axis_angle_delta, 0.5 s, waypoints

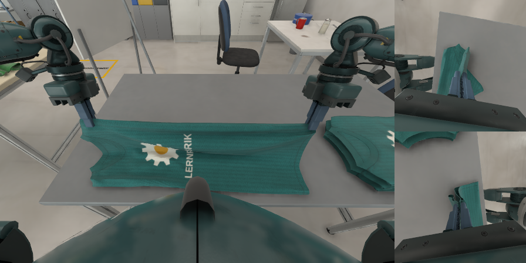R 398 -318 962, -28 0 -96, -96 1 28, 5. L 409 303 961, -26 0 -97, 97 -1 -26, 4. Base. Head 0 49. Camera 108 0 1261, 66 0 -75, 0 -100 0

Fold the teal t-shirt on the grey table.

right position: 2.0 -0.1 -3.0; rotation: 0.03 1.00 -0.01 2.8; gripper: 0.6
left position: 2.1 -0.1 -2.9; rotation: -0.03 1.00 -0.02 3.4; gripper: 0.0
base: 0.0 0.0 0.0
